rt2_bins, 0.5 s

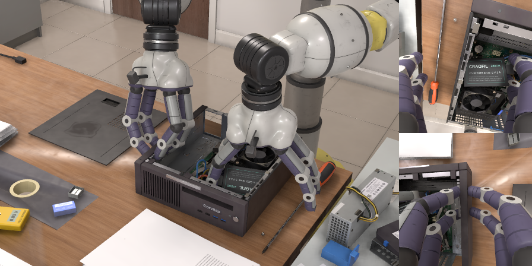R 1001 118 81, 30 22 -93, 11 -98 -19, 10, tips 29 -20 234, 29 16 232, -29 20 233, -29 -7 232. L 934 377 50, -9 5 -99, 32 -94 -8, 202, tips 30 116 235, 29 -115 234, -29 -116 235, -29 112 235. Camera 1924 924 930, -67 -50 -55, -61 79 2

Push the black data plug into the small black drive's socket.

0 128 128 128 128 128 128 255 128 128 128 128 128 128 128 128 128 128 128 129 129 127 127 127 129 128 1 128 128 128 128 128 128 128 128 128 128 126 129
